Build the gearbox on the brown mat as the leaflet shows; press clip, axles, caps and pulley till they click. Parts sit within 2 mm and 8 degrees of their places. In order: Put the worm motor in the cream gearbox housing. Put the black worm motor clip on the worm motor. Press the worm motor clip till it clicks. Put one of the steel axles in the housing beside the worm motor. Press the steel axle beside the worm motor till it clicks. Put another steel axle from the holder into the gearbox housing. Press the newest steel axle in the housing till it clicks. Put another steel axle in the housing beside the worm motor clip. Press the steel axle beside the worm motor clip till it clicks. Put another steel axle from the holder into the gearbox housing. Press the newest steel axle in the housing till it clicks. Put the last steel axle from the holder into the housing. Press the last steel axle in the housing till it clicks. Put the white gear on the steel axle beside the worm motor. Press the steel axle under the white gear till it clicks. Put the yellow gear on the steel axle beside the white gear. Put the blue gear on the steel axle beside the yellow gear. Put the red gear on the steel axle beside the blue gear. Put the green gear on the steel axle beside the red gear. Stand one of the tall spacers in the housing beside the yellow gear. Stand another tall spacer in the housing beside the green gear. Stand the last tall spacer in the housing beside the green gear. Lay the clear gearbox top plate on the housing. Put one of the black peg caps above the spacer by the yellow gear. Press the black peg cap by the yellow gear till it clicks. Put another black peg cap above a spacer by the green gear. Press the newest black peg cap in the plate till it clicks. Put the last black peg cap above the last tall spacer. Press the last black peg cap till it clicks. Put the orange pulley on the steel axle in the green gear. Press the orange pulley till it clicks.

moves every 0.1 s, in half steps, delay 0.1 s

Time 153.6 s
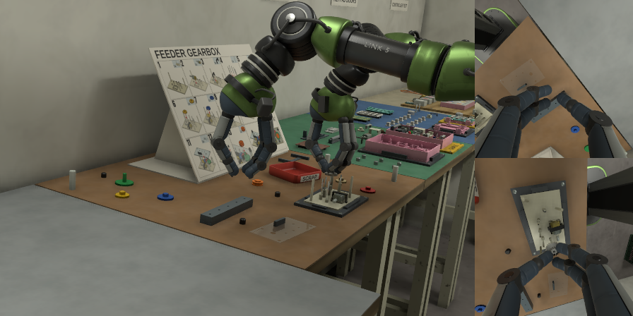C514 R552576550506598481583485447000t500490645i512512648m488504645e647516571 L509567503500600500403500475008t500513646i512488646m488488647e602514467

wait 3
R502500500500500500500
hold
hold
R504502501
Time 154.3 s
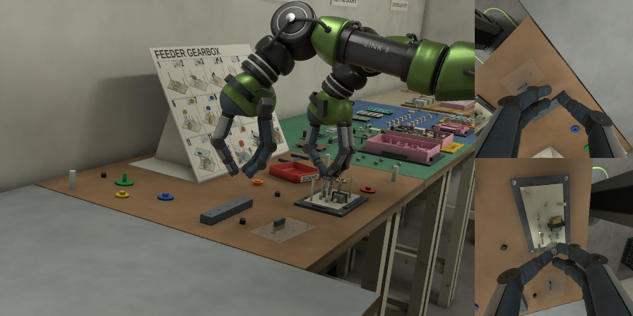C514 R551577549506598481584485449000t500490645i512512648m488504645e646516571 L509567503500600500403500475008t500513646i512488646m488488647e602514467

hold
R504504499
R502504499
R501506496
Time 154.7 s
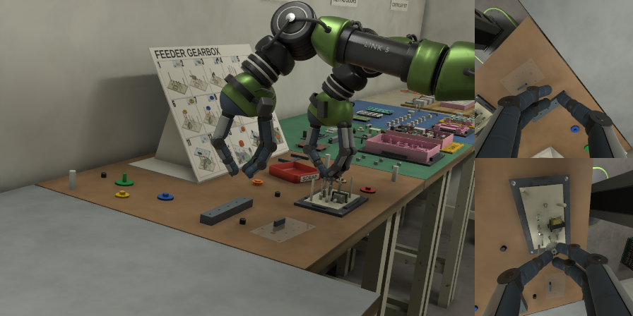C514 R552578549506598481584484449000t500490645i512512648m488504645e646516571 L509567503500600500403500475008t500513646i512488646m488488647e602514467

R501506496
R500506498
hold
hold
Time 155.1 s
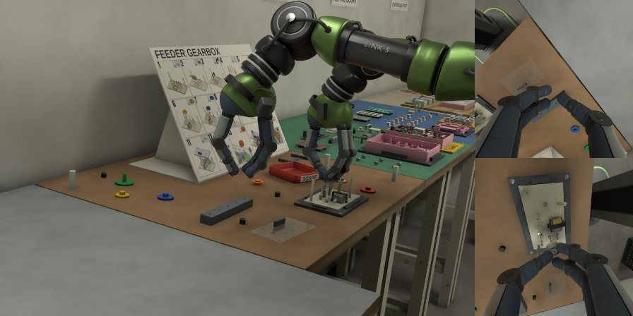C514 R551579548506598481584485449000t500490645i512512648m488504645e646516571 L509567503500600500403500475008t500513646i512488646m488488647e602514467

hold
R504496501
R504490501
R502488500
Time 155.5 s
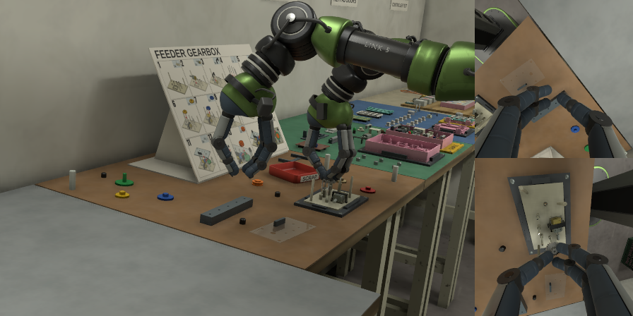C514 R552578548506598481584485449000t500491645i512512648m488504645e646516571 L509567503500600500403500475008t500513646i512488646m488488647e602514467

hold
R502496499
hold
hold
hold
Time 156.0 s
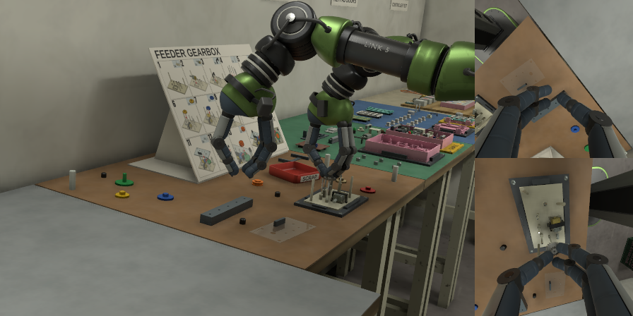C514 R552577548506598481584485449000t500491645i512512648m488504645e646516571 L509567503500600500403500475008t500513646i512488646m488488647e602514467

hold
hold
R502498500
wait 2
R503500505
R504502507
R503504505
R502506500
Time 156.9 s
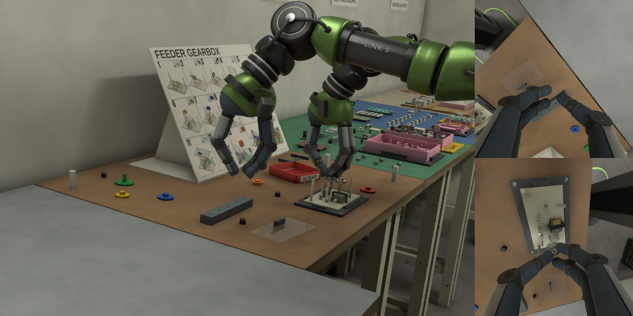C514 R552577549506598481584485449000t500491645i512512648m488504645e647516571 L509567503500600500403500475008t500513646i512488646m488488647e602514467

R500506498
R501504496
R500504498
R500504498
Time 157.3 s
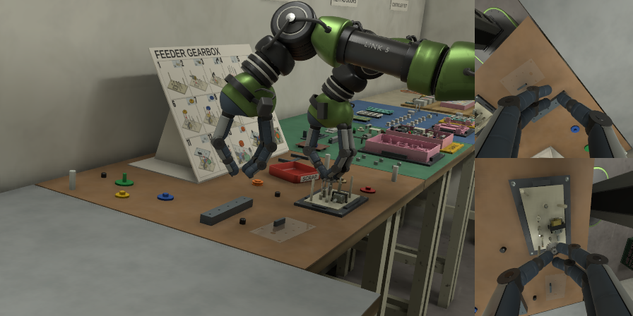C514 R552578549506598481584484449000t500491645i512512648m488504645e647516571 L509567503500600500403500475008t500513646i512488646m488488647e602514467

R502504500
hold
hold
hold
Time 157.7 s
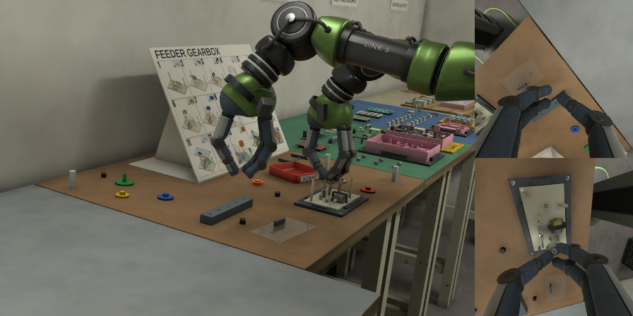C514 R552579549506598481584485449000t500491645i512512648m488504645e646516571 L509567503500600500403500475008t500513646i512488646m488488647e602514467

R502508500t500502499i500494497m500501500
R502516500i500494498
R502524500t500501500i500495498m500502501
R502526499t500501500
R502526499i500496499m500502501
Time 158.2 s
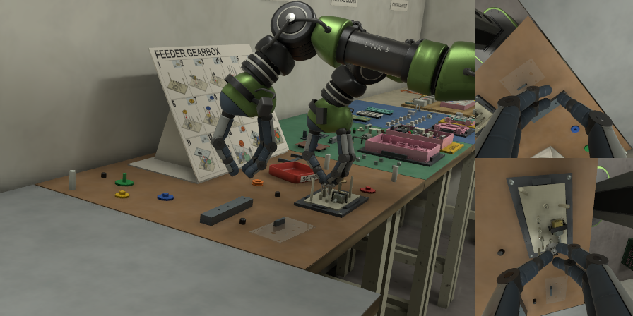C514 R552581549506598481584484449001t500490645i512512647m488505645e646516571 L509567503500600500403500475008t500513646i512488646m488488647e602514467

R502526499t500501500
R502520500i500497499
R502514500t500500499
Rm500501500
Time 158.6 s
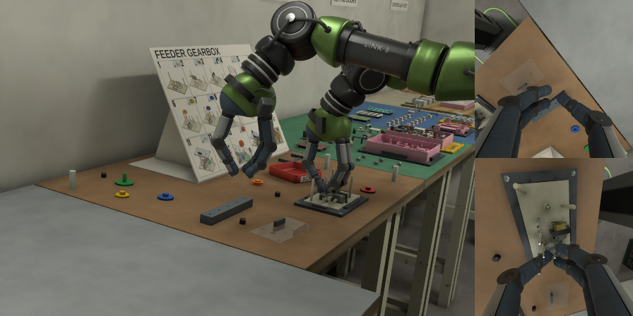C514 R552586549506598481584484449002t500489645i512511647m488506646e646516571 L509567503500600500403500475008t500513646i512488646m488488647e602514467

hold
Rt500501500i500498499
hold
hold
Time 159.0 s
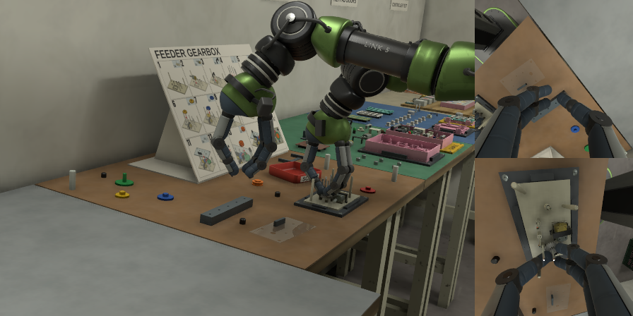C514 R552587549506598481584485449003t500489645i512510647m488507646e646516571 L509567503500600500403500475008t500513646i512488646m488488647e602514467

Rt500501500m500501500
Rt500499500i500500499m500503500
Rt500497500i500503499m500506500
Rt500496501i500504500m500506501
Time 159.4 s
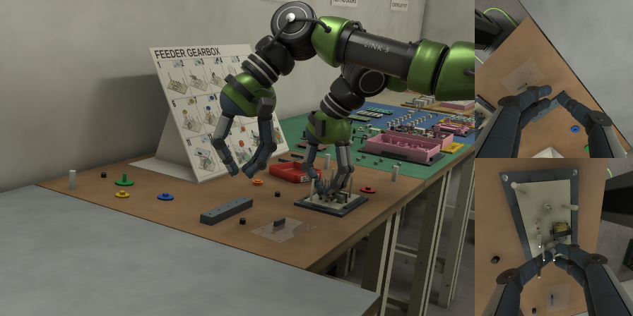C514 R552587549506598481584485449004t500488645i512510646m488508646e646516571 L509567503500600500403500475008t500513646i512488646m488488647e602514467

Rt500497500
hold
R500496498
R500490498m500501500
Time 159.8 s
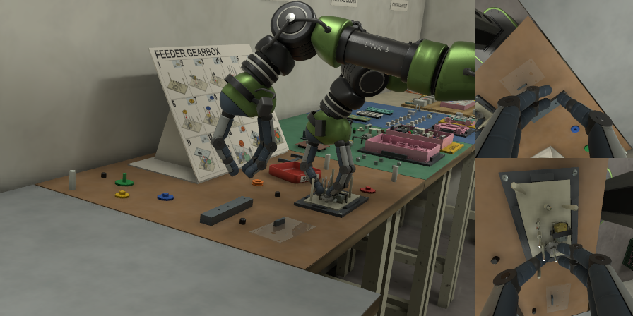C514 R552587549506598481584485449011t500485645i512514647m488513647e646516571 L509567503500600500403500475008t500513646i512488646m488488647e602514467

R500478498
R502464500
R502452500
R502448500
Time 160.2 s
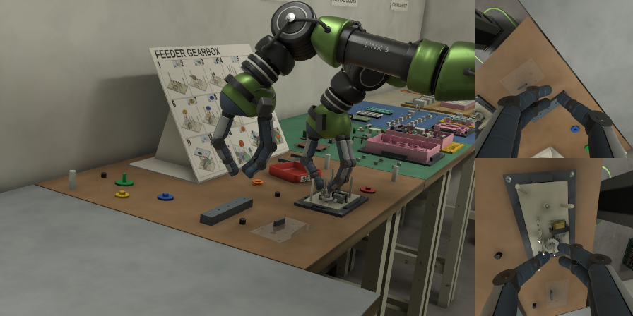C514 R552583549506598481584485449012t500485645i512514647m488514647e646516571 L509567503500600500403500475008t500513646i512488646m488488647e602514467

R502456500
R502472500
hold
hold
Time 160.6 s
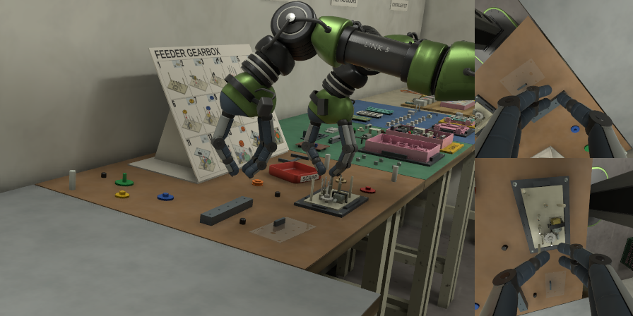C514 R552576549506598481584485449012t500485645i512514647m488514647e647516571 L509567503500600500403500475008t500513646i512488646m488488647e602514467

R502498499
hold
R502496499i500499500m500499500
R502484500497498497500
R502474500493498494500
R500478502486496490500t500501500
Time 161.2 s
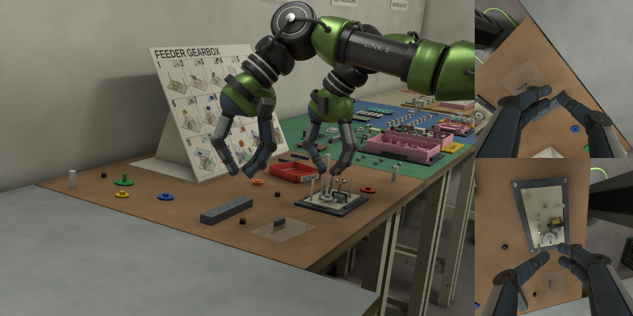C514 R552575549507598481584484449011t500485645i512514647m488514647e647516571 L509567503500600500403500475008t500513646i512488646m488488647e602514467

R499494504482496489500
R499510504480496489500
R501518502484498490500
hold
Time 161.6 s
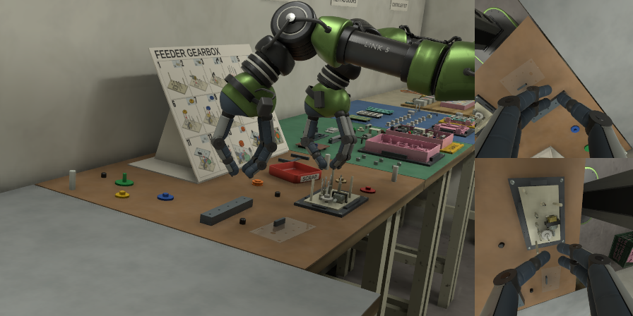C514 R552574549513595472584475453010t500486645i512513647m488513647e644516571 L509567503500600500403500475008t500513646i512488646m488488647e602514467

hold
hold
hold
R502516499
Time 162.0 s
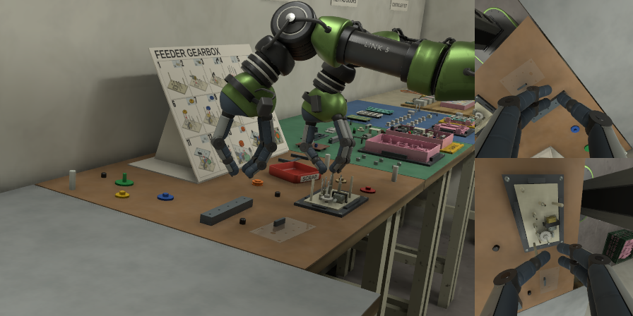C514 R552575549516594468584470454010t500486645i512513647m488513647e643516570 L509567503500600500403500475008t500513646i512488646m488488647e602514467

R502530499
R502538499
R504534499
R502526499
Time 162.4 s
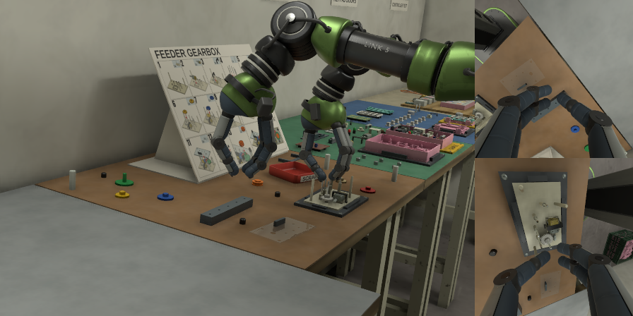C514 R552580549516594468584470454010t500486645i512513647m488513647e643516570 L509567503500600500403500475008t500513646i512488646m488488647e602514467

R502520499
hold
hold
hold
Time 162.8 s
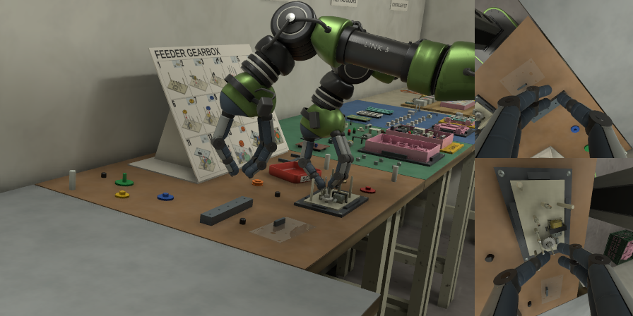C514 R552583549516594468584470454010t500486645i512513647m488513647e643516570 L509567503500600500403500475008t500513646i512488646m488488647e602514467

hold
Rt500504500i500495500m500495500
hold
Rt500504500i500495500m500494500
Rt500504501i500494500m500494500
Rt500504501
